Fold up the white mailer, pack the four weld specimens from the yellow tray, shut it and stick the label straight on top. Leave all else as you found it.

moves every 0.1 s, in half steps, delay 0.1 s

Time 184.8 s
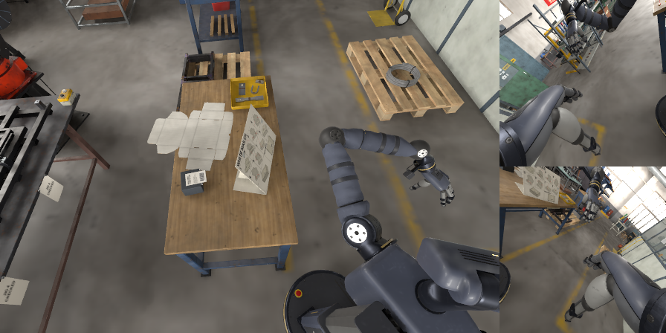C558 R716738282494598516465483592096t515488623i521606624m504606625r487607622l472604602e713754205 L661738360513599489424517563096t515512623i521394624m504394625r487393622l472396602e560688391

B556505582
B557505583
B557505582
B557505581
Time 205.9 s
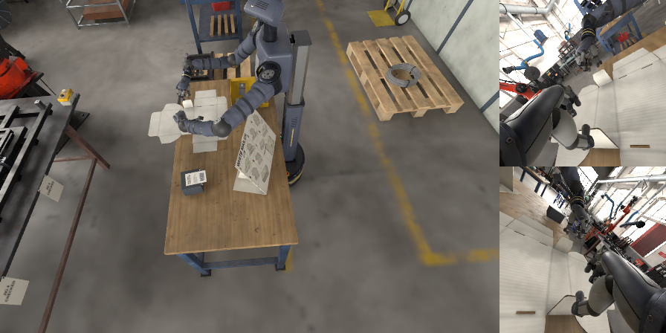C558 R376796568490593465475464410025t516519606i516575607m506544574r490540566l479539560e456773633 L380796516484593533539537415026t516481607i516425608m506456574r490460566l478461560e453725440

R594516546510482497500 L603516470488536499500
R594518544510482499500 L605518470490538497500
R592518545508480499500 L605518472490538497500
R592520545508480497500 L605518472490538497500
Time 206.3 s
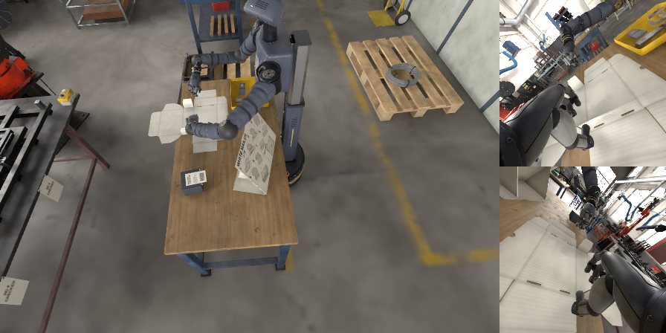C558 R398799580495596473489473404025t516519606i516575607m506544574r490540566l479539560e472775650 L405800508494596528512528405026t516481607i516425608m506456574r490460566l478461560e464720431

R592520545508482497500 L605518472490538497500
R594518544508482497500 L605518472490538497500
R588530541508482499500 L597530474490534499500
R579548536508484499500 L587548479492530499500e511506495
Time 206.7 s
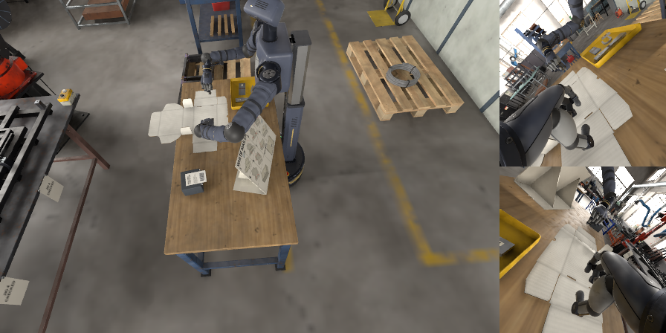C558 R419804590499598479502479402025t516519606i516575607m506544574r490540566l479539560e485772661 L428804501501598521486521403026t516481607i516425608m506456574r490460566l478461560e471718426

R554562523506490497500 L560564488494522497500e493516505
R521570508 L524570498
R502562498500498500500 L504560502
R498544496 L498542502
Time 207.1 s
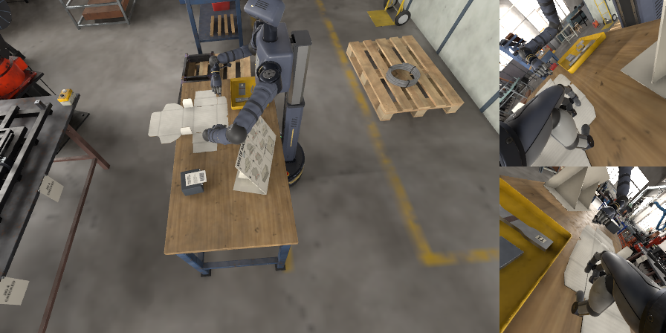C558 R428816594501598482507482402025t516519606i516575607m506544574r490540566l479539560e491773662 L439816499504598517474517405026t516481607i516425608m506456574r490460566l478461560e470722427

R500524496 L500524502
hold
Lt501500500
hold
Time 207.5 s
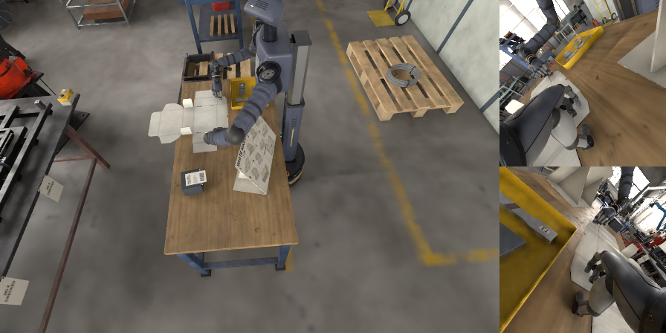C558 R428821594501598482508482402025t516520606i516575607m506544574r490540566l479539560e492774661 L438821499504599516474517405025t515481606i516425608m506456574r490460566l478461560e468725428

R500504500500500498500t502499501
R501504494 L501506508t501501501
R502504484 L502506518
R502504476 L501506526
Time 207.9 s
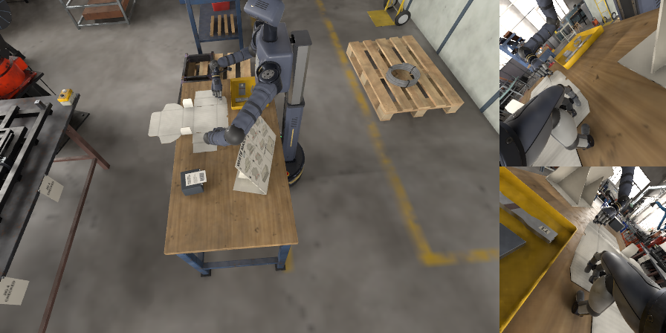C558 R428821593501599483508483402025t517519606i516575607m506544574r490540566l479539560e491775660 L438821500504599516474517405025t517480606i516425608m506456574r490460566l478461560e467725429

R503504472 L501506526
R502498478496500500500 L500500520504500498500
R504488484490498499500 L503490514510500497500
R503480486486498497500t499503499 L503480510515500495500t498497500
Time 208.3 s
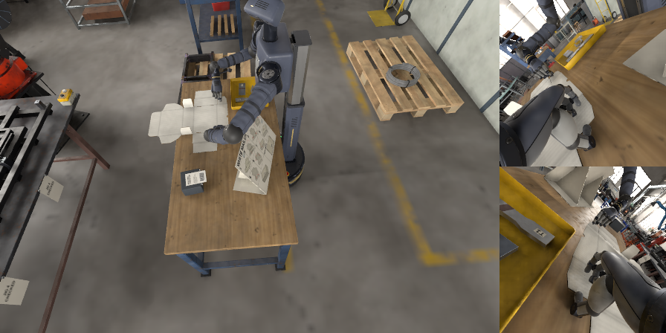C558 R428820590501598482508482402029t518516608i516575607m506544574r490540566l479539560e491776659 L438820504504598517475518405029t519484607i516425608m506456574r490460566l478461560e466726430

R503474488484500498500t499505498 L501474510517500496500
R503472488482500498500t499506497 L499472512517502496500t495494498
R503472488482500498500t498508497 L499472514517502496500t494492497
R504468482478500498500t498508496 L498468518521500494500t493491496
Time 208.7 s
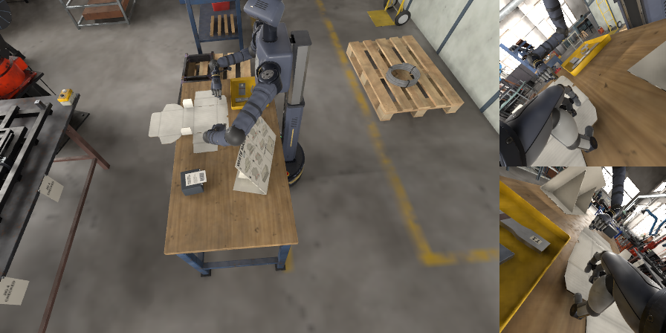C558 R428815589502596472508472404029t518515608i516575607m506544574r490540566l479539560e492775660 L438815504507596527475528407031t521486609i516425608m506456574r490460566l478461560e469727428

R504462476474500497500t498508496 L498460524527500495500t493490496
R505460466472498495500t498508497 L497456534527502495500t493490495
R504466460474498495500t499506498 L498462542525502492500t493491496
R503482448482500496500 L494480558519502494500
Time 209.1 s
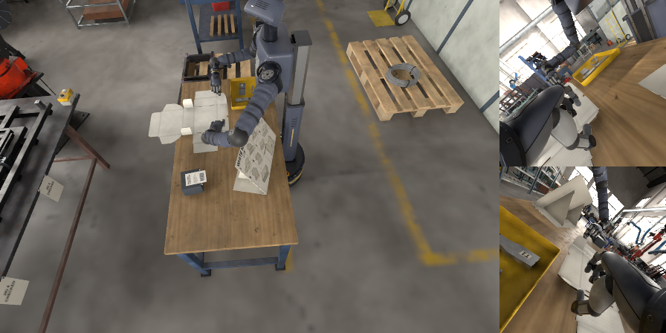C558 R429805584503590456508456411021t516523604i516575607m506544574r490540566l479539560e493777658 L438806508511590543477544413022t517478604i516425608m506456574r490460566l478461560e471728427

R505498428490500497500t501500500 L490498575t497499500
R507520414t500497502 L489520587t499504502
R505532410t501494503 L489530587t500504502
R506538424t500495502 L493538572502500500500t502504502
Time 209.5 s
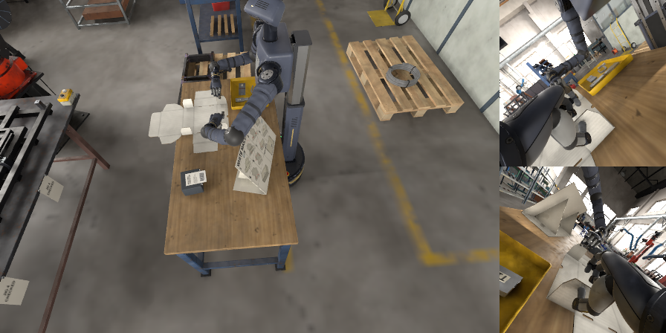C558 R430806571505587451507451413020t517524604i516575607m506544574r490540566l479539560e492781651 L437805523513587547477549416020t514475603i516425608m506456574r490460566l478461560e465732432

R508550442t500496502 L498550556t502504502
R506548464 L498548538t503504502
R504532482t502498501 L498532520t503503502e488518521
R500490500502500502500t501499501 L500488502t502502501
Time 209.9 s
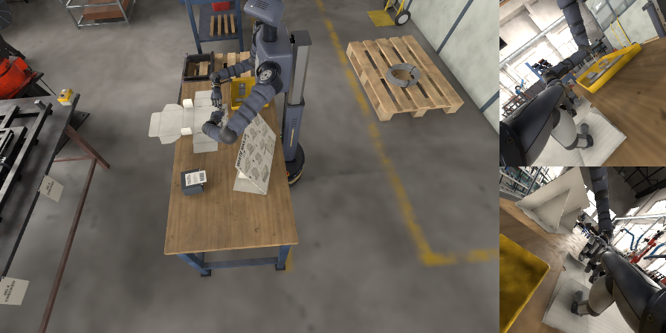C558 R431815557505587450507450414025t517519606i516575607m506544574r490540566l479539560e491785642 L436815536513587548477550416025t517481606i516425608m506456574r490460566l478461560e457740442

R499440510504500500500 L503444488496500502500t501501501
R495408532508500501500 L501410468492500503500
R496408556516500502500t499500500i500499500 L503408446485500505500t499500500
R502424562524500502500t498502499i500498500e477464550 L486426454478494504500t498499500
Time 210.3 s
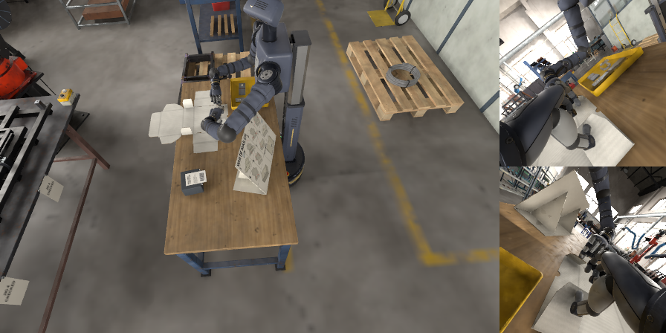C558 R431802562504590456508456411026t518518607i516575607m506544574r490540566l479539560e487781650 L436802531511590543476544414026t518482607i516425608m506456574r490460566l478461560e460726434

R505440555532500503500t499507498i501494498m500500498r500500498l500500498 L455444483472488503500
R508456543536500502500t499502499i500499500m500500499r500499500l499500500 L430462515468484503500
R509466533538500502500t500507498i501493498m500500498r500500498l500500499 L414472538468480503500
R512494523534500501500t500500501i500500502m500500501r500500501l500500501 L409478547467480505500
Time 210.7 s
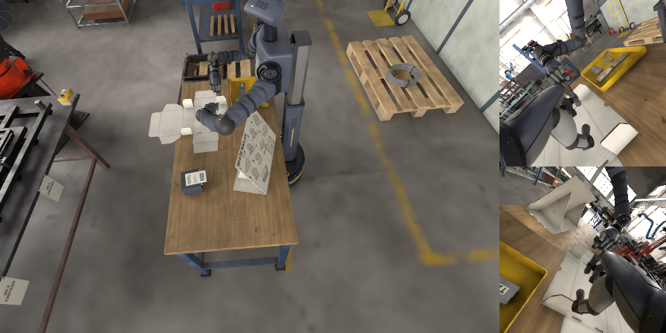C558 R432790574502598479508479403020t517522606i517571607m506544573r490540565l478539559e480773658 L425791528505597523485524404026t516481607i516425608m506456574r490460566l478461560e451709441

R511532515528500503500t500502500i500496500r500501500l501500500 L411482549467480505500
R507542509518500502500t501508498i501492497m500500498r500501498l500500498 L428512541474482503500
R504526504t500499500i500502500m500500501r500500501l500500501 L453558527483488504500
R502512500l500500501 L477594512492494503500
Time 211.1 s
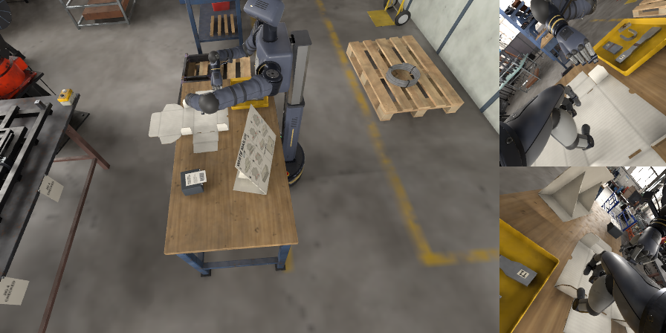C558 R434795578501600497508497400011t517528605i518564605m506544572r490541564l479539558e479772658 L407792537501600502498502400025t516481607i516425608m506456574r490460566l478461560e439701460

Rr500500502 L492608501
Rt500498501 L500596498
L504568498
L504538500
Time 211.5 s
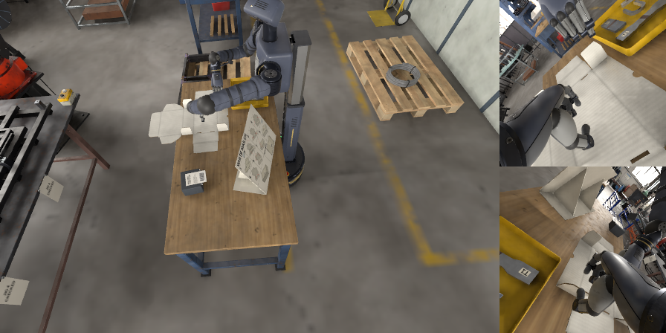C558 R434796578500600497508497400019t517523606i517571607m506544574r490541566l479539560e479772658 L405813538500600500500500400025t516481607i516425608m506456574r490460566l478461560e436715464

R500500500
L500502500
hold
Rt500501500
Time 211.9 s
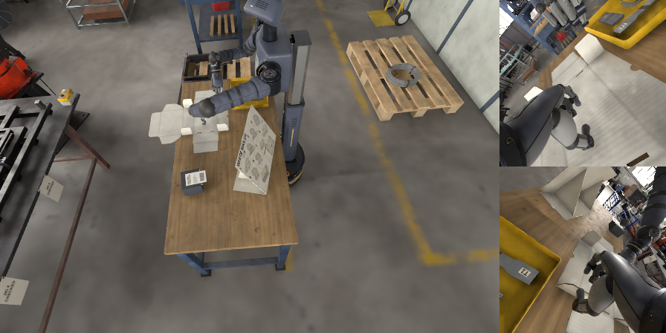C558 R434796578500600497508497400019t517524607i517571607m506544574r490541566l479539560e479772658 L405816538500600500500500400025t516481607i516425608m506456574r490460566l478461560e436717464

R500508502498500500500t500502500i500498500 L502514500
R500522502496498500500t501508498i501493498m500500498r500500498l500500498 L504534498500498500500
R502530502494498499500t501504500i500496501m500500499r500499500l501500500 L504540498
R500532502494500499500t500500499i500499500 L502534498
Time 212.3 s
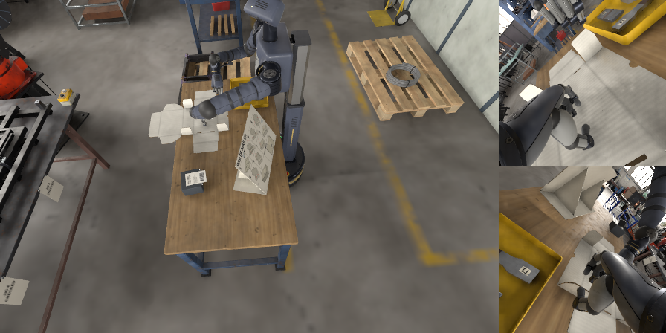C558 R434800578501600494509494401011t517529606i518566606m506544573r490540565l479539559e482773659 L406821538500600500501500400025t516481606i517426607m506456574r490460566l478461560e436721465

R500532504494500499500t501505498i501494498m500500499r500500499l500500499 L502524498
R500532504t500500501i500496500m500500501r500501500l500500501 L502524498
R496524504496500500500t500502501i500497501
R494512501t500502500i500497500m500500501l500500501 Lt501500501i500500502
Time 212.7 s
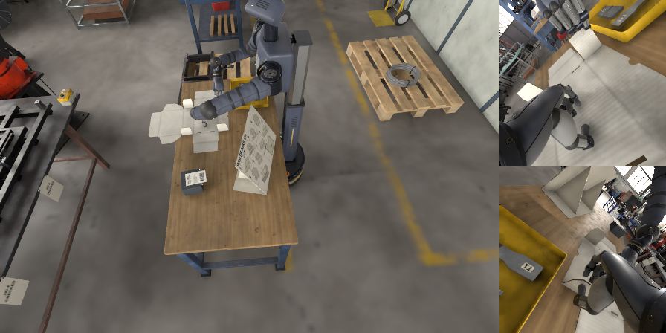C558 R435806579501600490509490401008t518530606i518563607m506543574r490541566l479539560e485774659 L406822538499600500501500400025t516481606i517426606m506456574r490460566l478461560e436721465

Rt501513495i502489495m500500497r500500498l500500498
Rt500502499i500497499m500501500r500499500l500500499
Rt501505498i501494498m500500498r500500498l500500498 Li499500503
Rt500496502i500502502m500500502r500500501l500500501
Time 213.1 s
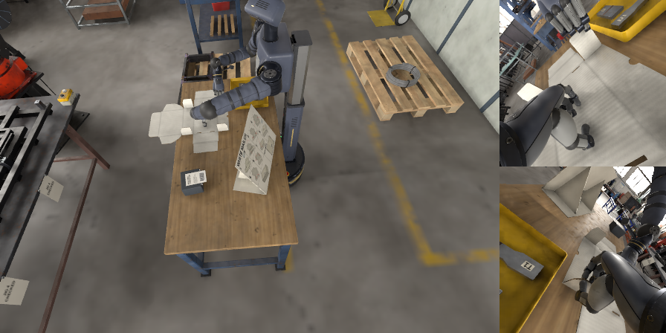C558 R434807579501600490509490401000t518537604i519557605m506544572r490540565l479539559e485774659 L406822538499600500501500400025t517481606i517425606m506456574r490460566l478461560e436721465

Rt501504499i501495499m500500499r500500499l500500499
Rt499500503i499502503m500500502r500500502l501500501 Lt500500501
Rt500503500i500497500m500500501r499500500 Li499499503
Rt500507497i501494497m500500497r500500497l500501498
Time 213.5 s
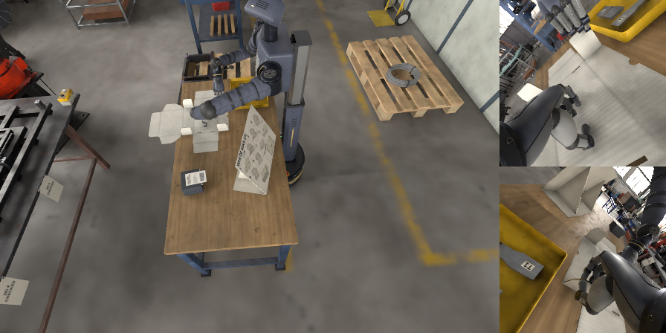C558 R434807579501600490509490401000t518538605i519555607m506543573r490540565l479539559e485774659 L406822538499600500501500400025t517481606i517426607m506456574r490460566l478461560e436721465

Rt502515491i503485491m500500497r500500497l500500497
Rt503520486i504481487m500500497r500500497 Li499498504
R494500499t503520486i504481486m500500497r500500497l501501498
R492498499t503522485i504480485m500500497l501501498
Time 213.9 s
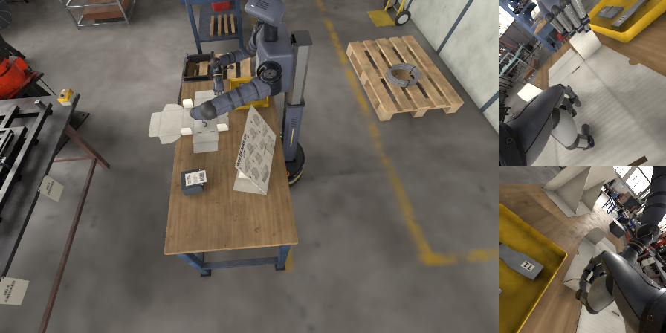C558 R434807579501599490509490401000t518539605i519553607m506543570r490540562l479539556e485774659 L406822538499600501501501400025t517481606i517427607m506456574r490460566l478461560e436721465

R474492495498502500500m500500497r500500497l501501498
R451482491498504500500t503522484m500500497r500501497l500500498 Li499497504
R433482491498504500500m500500497l500500498e457506470 Li499496504
R425492488496502500500
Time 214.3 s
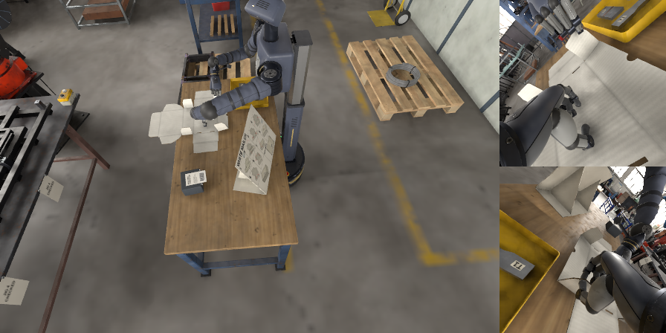C558 R429803578501599489508489401000t519540605i519554607m507544566r490541558l479540553e482774657 L406821538499600501501501400024t517481606i517427607m506456574r490460566l478461560e436722465

R423504488494500499500i504479484m500501498r500501498l500501498 Li498495504
R427518491494496499500
R431532489492494499500
R437542490490494499500i505479483m500501499r499501499 Li498495504
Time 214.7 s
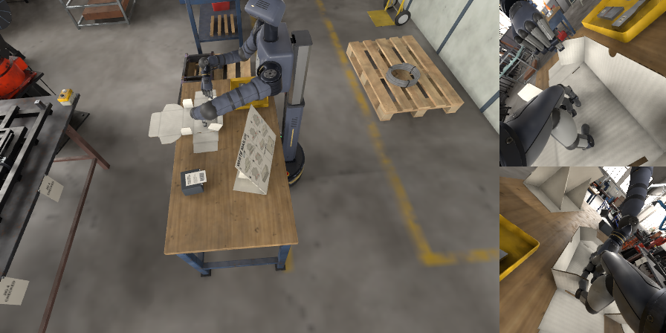C558 R414804575501599484509484402000t519540605i519554608m507544564r490542556l478541551e472775650 L406822538499600501501501400024t517481606i517427607m506456574r490460566l478461560e436722465

R450544493490494499500 Li498494504
R468536497492496499500 Lt500500502
R496512500500498500500
R524482502508500501500t502520486i505479483r500501500 Li498494505
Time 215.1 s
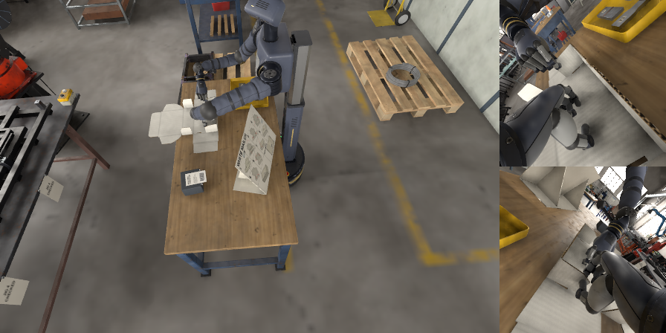C558 R406810573503598478512478403000t519540605i519554608m507545563r490542556l478541551e466775643 L406822538499600501501501400024t517480606i517426607m506456574r490460566l478461560e436722465

R534472503512500501500t501510494i503489493 Lt501500502
R526482503508500501500t501500500i500499500r500499500 Li498493505
R514492503504500500500t501498500i500502500r500499500 Lt501501502
R508496503504500498500t501500500i500501500
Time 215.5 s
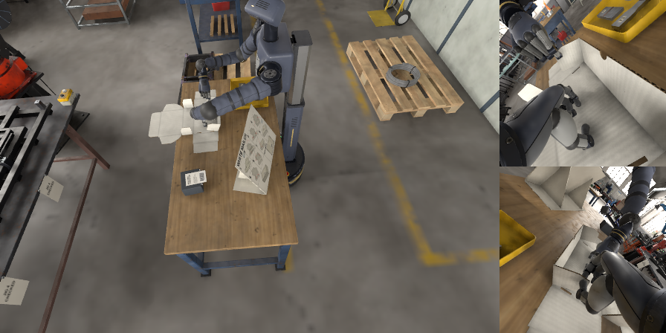C558 R412805574501599485512485402000t519539605i519555608m507545563r490542556l478541551e469774648 L406821538499600501501501400024t517480606i516427607m506456574r490460566l478461560e436722465

R506498501t500499500i500501500 Li498492504
R506498501502500500500
R506498501502500500500t499489501i498511499m500499503r500499502l500499501 L502512496t502501501
R506496501502500500500i499508499m500498507r500499503l500499503 L502492496i498491505
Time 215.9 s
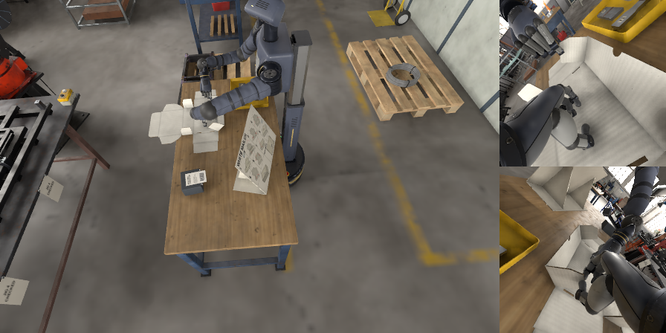C558 R415804574501599487512487402000t519537605i518558608m507545563r490542556l478541551e469774649 L406821538499600501500501400024t517480607i516426608m506456574r490460566l478461560e436721465

R506472501502500500500t499491502i499508500m500498507r500499503 L500456498i498492504
R510432501502500500500t499493501i499506500m500500506r500499506l501499505 L500414500t499500499
R498424476506506501500t499492501i499509500m500500505 L496390498t498500499i501505497
R478450436510512499500t499495501i499504500r500500504l500500503 L493392491500498502500t498499499i501504497
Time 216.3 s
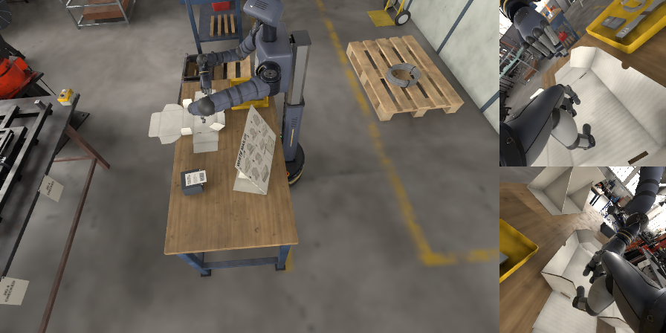C558 R415793573501600490510490401016t517525607i517569608m507544572r490540563l479540556e465772649 L405805538499600500500500400029t517481607i515419611m506456574r490460566l478461560e437707462

R461474408512516499500t499495500i499505500r500500502l500500502 L471414469501496506500t499498500i501505497
R452484399512520501500t499499499i500501500r500500502l500500502 L443446444505496513500i501503498
R460514416510516501500t500497499i500503500m500500501r500500502 L427468430506494517500t500498500
R475560445506510501500t500498500i500502500 L425476426506492517500t501498500i501505499
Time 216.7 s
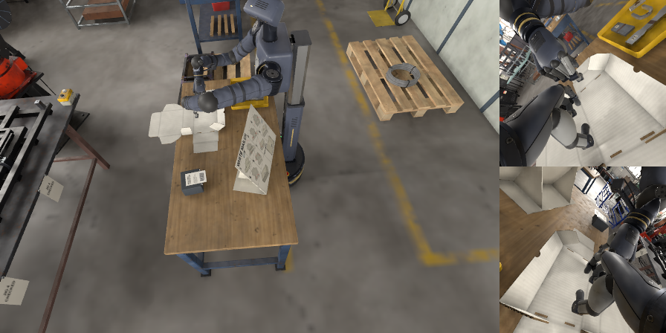C558 R406790553501600499498499400022t517521606i517573608m507543574r490540565l478540559e453770633 L394791527491599503504504400024t516479606i516425608m506456574r490460566l478461560e442701453

R491594473502506502500 L423478428506492519500t500499499i500504499l501500499
R499608494 L423480430506494519500t501491497i502511496m500500497r500500498l501500498
R500596502 L434506439506494517500t500501500i500501500m501500500r500499500l501500500
R500572502 L451544451505496513500t500495499i501507499m500500499r500500499l500500499
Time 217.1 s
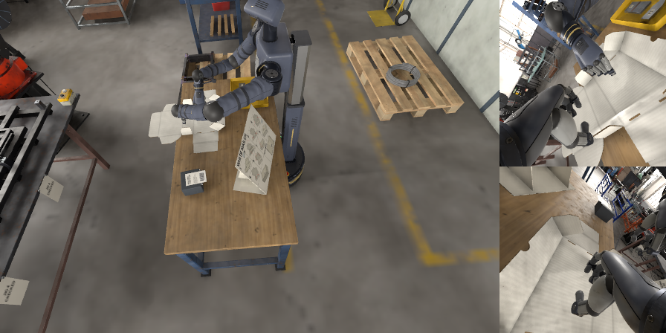C558 R405811550500600500496500400025t517519607i517574608m507543574r490540566l478540559e457775629 L377788513477597508508510401015t517474605i518433605m506456573r490460565l479461559e446708446

R500542500 L469554469501498508500t500503502i499497503m500500502r500500501l500500501
R502518500 L487534489500498504500i499498501
L500514502
L504504502500500502500t500501500i500498500
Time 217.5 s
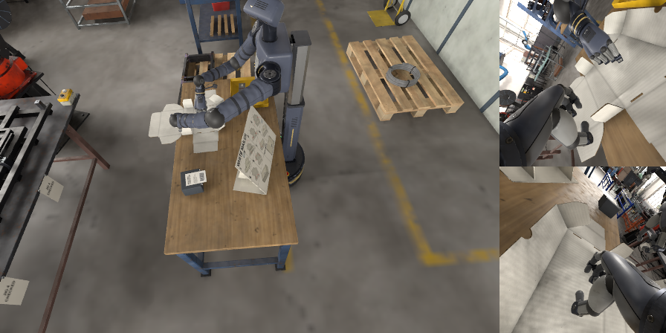C558 R405816550500600500496500400025t517519607i517574608m507543574r490540566l478540559e459777629 L373796508474596508509511401018t517476607i517430607m506456574r490460566l479461559e446716447

hold
hold
R498504500 L498502500t500499500i500501500
R500520500 L500514502t500498500i500502500
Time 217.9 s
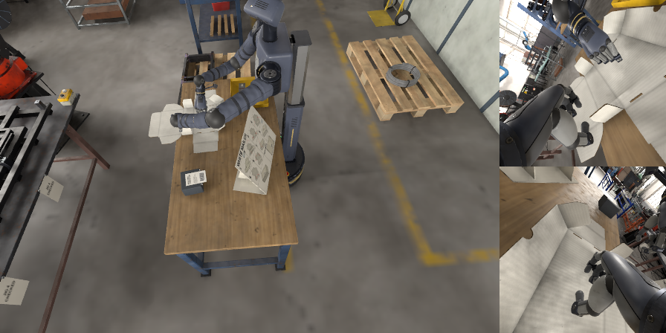C558 R405816550500600500496500400025t517519607i517574608m507543574r490540566l478540559e459777629 L373796508473596508509511401019t517476606i517430607m506456574r490460566l479461559e446716447

R500538500 L502526502t501493498i501507498m500500498r500500498l500500498
R500540500 L500532500t500496500i500503500m499500500r499500500l500501500
R500530500 L500532500t500493498i501506498m500500498r500500499l500500499
R502522502 L500532500t500501501i500502501m500500501r500500501l500500501
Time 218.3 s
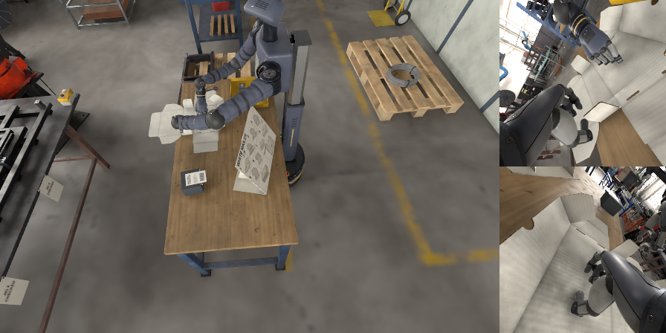C558 R404822550499600499495499400024t517519606i517574607m507543574r490540566l478540559e460778628 L374802509473596508509511401011t517471606i518435607m506457573r490460565l479461559e446720448

R502522502502500498500 L498530500t500499501i500503501
L496522500t500500501
R502522502i499501502 Lt500495498i501506498m500500499r500500499l501500500
Rt499500501 Lt502487494i503514493m500500497r500500497l501500497
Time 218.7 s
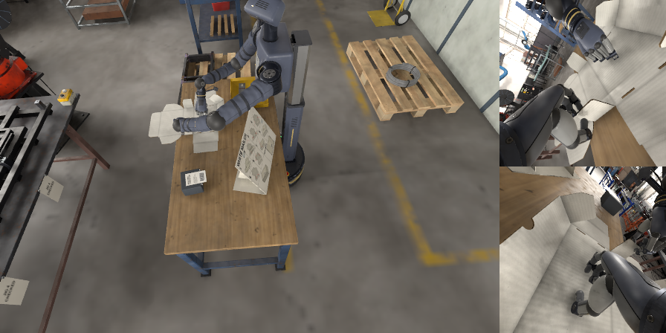C558 R404822550499600500495500400024t517519606i517574606m507543574r490540566l478540559e460778627 L374807509473596508509511401008t517470606i518437608m506457574r490460566l478461559e446723449

Ri499502502 Lt500499500i500502500m500500501r500499500l501500500
Lt500495499i500504499m500500499r500499499l500500499
Lt499503502i499499502m500500502r500500502l500500502
Lt501492496i502510496m500500498r500500499l500500499
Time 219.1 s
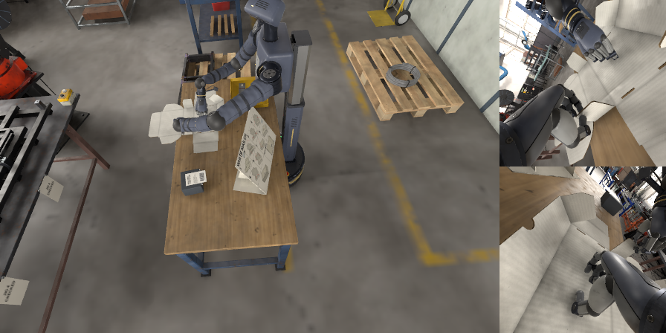C558 R404822550499600500495500400024t517519606i517574607m507543574r490540566l478540559e460778628 L374806509473596508509511401000t518463604i519445605m506457573r490459565l479461558e446723449

Ri499502503 Lt500501502i500498502m500500502r500500502l500500501
Lt500497500i500502500m500499500r499500500
Ri499503503 Lt501490495i501508496m500500498r500500498l500499498
Lt502482488i503516489l501500497
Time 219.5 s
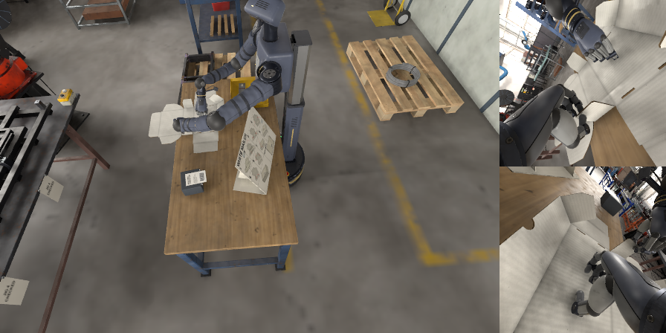C558 R404822550499600500495499400024t516519606i517574607m507543574r490540566l478540559e460778628 L374806509473596508509511401000t518461605i520446606m506456573r490460565l479461559e446723449

Lt503481487i504517487m500500497r500500497l501500497
L500500500t503479486i504520486m500500497r500500497l501499498
Ri499504503 L508498501498500502500m500500497l500500498
L528488505493502507500t504478485i505520485m500500497r500500497l500500498
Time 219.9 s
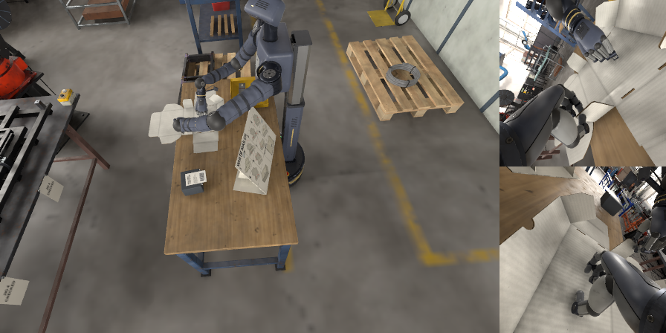C558 R404822550499600499495499400024t516519606i517574607m507543574r490540566l478540559e460778628 L374806509472596508509510401000t517461605i519447607m506456569r490460561l479460555e446722448

L551482509489504511500t504478484i505520484m500500497l500500498
Ri498504504 L567486511489502513500m500500497r500499497l500499498
Ri498504504 L571496513489500513500
Ri498505504 L573512515489498513500i505521482m500499497r500499498l500499498
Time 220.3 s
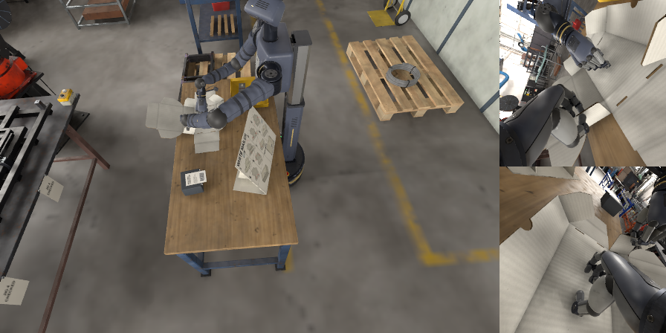C558 R405822549499600499496499400024t516519606i517573607m507543574r490540566l478540559e460778628 L386802511462592500508503400000t517460606i519447608m506456565r490459558l479459553e449709443

L571526517493494513500
L563538512495492512500e486476521
L552546507497492510500r499499499l500499499e493512505
Rt500499502i498505504 L536548502497494506500e498534498
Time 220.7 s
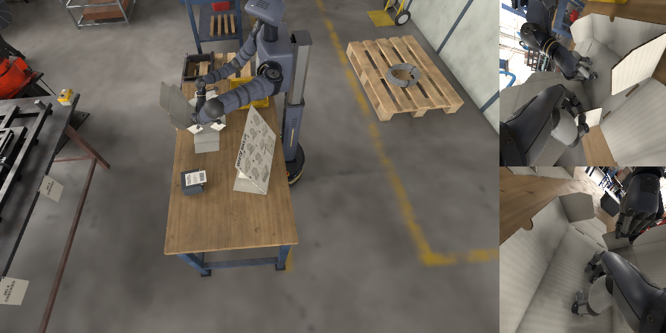C558 R405822550499600499496499400024t516520606i516574607m507543574r490540566l478540559e460778627 L400806514452588494513501401000t517460605i519446608m506455563r490459557l478459551e447703447

L514546499498498504500e503544492
R498494504i498506504 L500542498e505546490
R498448504t501499502 L492540495500498500500e507542489
R496406500t500499500i499502501 L493536493i504520484r500499499e505536494
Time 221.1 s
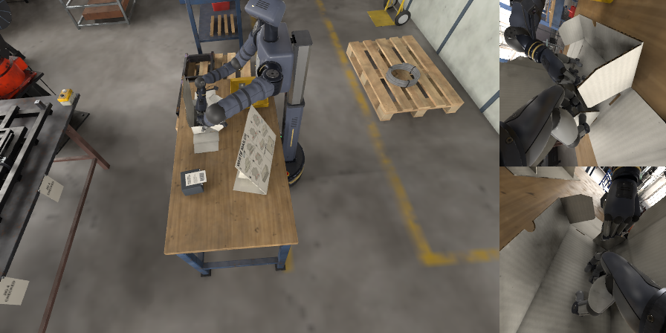C558 R405817550500600500496500400027t516519608i515579611m507543574r490540566l478540559e459777628 L402812514450586493514501401000t518461604i519447606m506455563r490458556l478458551e448710445

R498390502t500499499i500499497e473478505 L499532494e502528498
R499400514492496501500t499494502i500502500 L499530494
R501418532482492502500t499496501i500501499
R505446551474488503500t499493508i500508511
